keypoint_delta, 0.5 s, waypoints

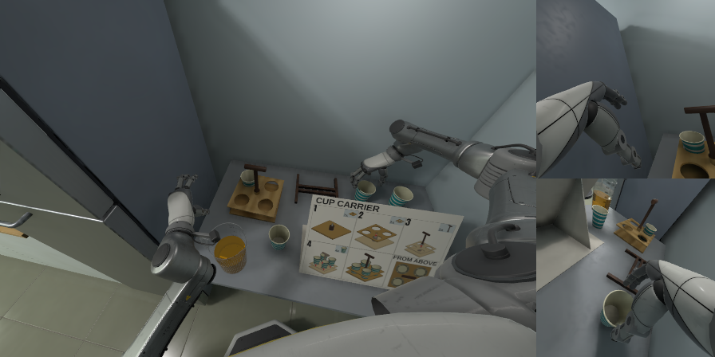R 416 664 546, 7 99 -13, -99 8 11, 86, tips 10 0 134, 25 101 136, 7 103 136, -11 43 71. L -213 517 383, 10 67 74, 41 65 -64, 99, tips 9 7 134, 26 -108 135, 7 -109 135, -11 -44 71. Base. Head -17 49. Camera 769, 0 75 66, 100 0 0

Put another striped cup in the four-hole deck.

R500530499476501504526497498t503514500i500486500m500485500r500500500 L500500500502503497498497503t500500500i500500500m500499500r500500500 B500500500
